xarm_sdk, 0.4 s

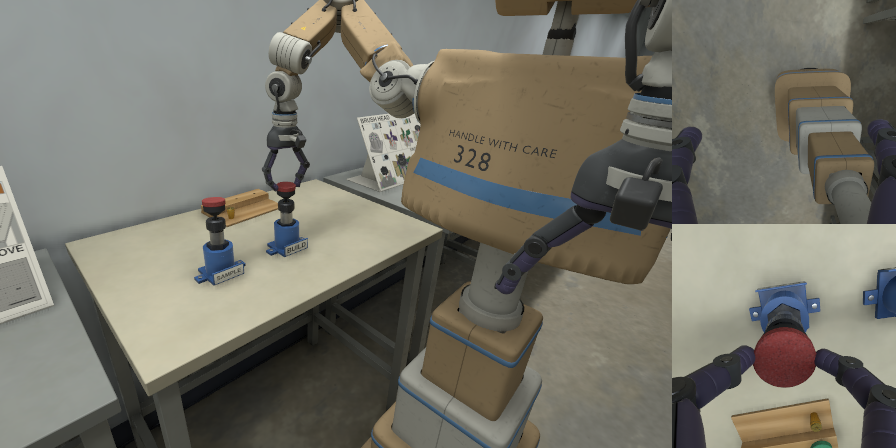R 135 -517 188, 0 0 -100, 97 -24 0, 45, tips 0 -30 146, 0 31 146. L 368 179 309, 0 0 -100, 0 -100 0, 126, tips 0 75 146, 0 -74 147. Base. Camera 704 184 506, -66 -61 -43, -69 72 4
right.set_servo_cartesian([135.1, -517.2, 187.8, -179.7, -0.1, 76.3])
right.set_gripper_position(300)
right.move_thumb(0.0, -30.2, 145.6)
right.move_index(0.0, 30.9, 146.2)
left.set_servo_cartesian([368.2, 178.5, 309.2, -179.9, 0.2, 0.0])
left.set_gripper_position(850)
left.move_thumb(0.0, 74.5, 146.0)
left.move_index(0.0, -74.0, 146.6)
base.move(0.0, 0.0, 0.0)

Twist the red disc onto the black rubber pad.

right.set_servo_cartesian([135.0, -518.2, 187.6, -179.7, -0.2, 72.1])
right.set_gripper_position(201)
right.move_thumb(0.0, -15.7, 141.9)
right.move_index(0.0, 7.8, 139.6)
left.set_servo_cartesian([368.3, 178.7, 309.1, -180.0, 0.1, 0.0])
base.move(-0.1, 0.2, 0.0)
